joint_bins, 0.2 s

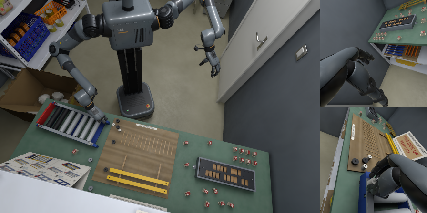R joints -13 58 -15 118 51 -43 -4, 469 -311 76, 4 1 -100, 86 51 4, 17, tips 17 30 123, 25 64 124, 6 63 125, -13 42 56. L joints 90 138 -98 128 -101 51 -140, 399 442 324, 0 0 -100, -90 -43 0, 96, tips 17 13 122, 29 -106 123, 6 -107 125, -18 -107 121. Torso joints 798. Base. Camera 951 -139 1178, -39 20 -90, 29 95 9

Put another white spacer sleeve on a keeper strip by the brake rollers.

128 128 128 128 128 128 128 52 128 128 128 128 129 128 128 128 128 128 127 131 128 128 128 128 128 128 128 255 128 128 128 128 128 128 128 128 128 128 128 128 128 128 128 128
